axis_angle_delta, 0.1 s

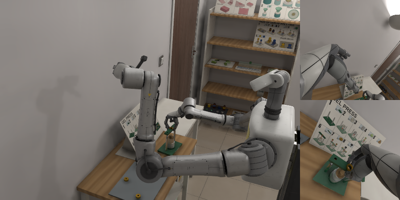R 638 -461 166, 0 0 -100, 99 -14 0, 23, tips 15 31 134, 25 71 135, 7 71 135, -11 47 60. L 652 108 767, -4 -89 -45, -98 13 -15, 104, tips 9 10 133, 25 -112 135, 7 -113 135, -11 -113 131. Base. Camera 102 1242 1252, 34 -83 -44, -92 -39 3

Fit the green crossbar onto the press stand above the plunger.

right position: 0.0 -0.1 -0.3; rotation: -0.91 -0.29 -0.29 0.2; gripper: 0.9; thumb: -0.1 1.4 -0.4; index: -0.1 -0.9 -0.2; middle: 0.0 -0.6 -0.2; ring: 0.0 -0.1 0.0
left position: 0.0 0.1 0.0; rotation: -1.00 -0.02 -0.01 0.1
base: 0.0 0.0 0.0
